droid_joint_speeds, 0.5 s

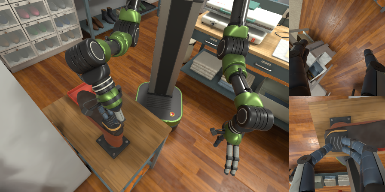R joints 6 38 76 35 -94 125, 707 -230 263, -1 -1 -100, -54 -84 1, 21, tips 0 -19 144, 12 19 146, -12 19 146. L joints 0 37 57 0 -105 0, 727 221 121, 48 0 -88, -88 0 -48, 126, tips 0 75 145, 12 -74 147, -12 -74 147. Torso joints 648. Base. Camera 979 -114 743, -63 -3 -77, -13 99 7

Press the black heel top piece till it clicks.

[0.00, -0.02, -0.04, 0.00, 0.05, -0.04, 0.77, 0.000, 0.000, 0.000, 0.000, 0.000, 0.000, 0.000, 0.000, 0.000, 0.00, 0.00, -0.01, 0.00, 0.00, 0.00, 0.00, 0.000, 0.000, 0.000, 0.000, 0.000, 0.000, 0.000, 0.000, 0.000, 0.000, 0.000, 0.000, 0.000]
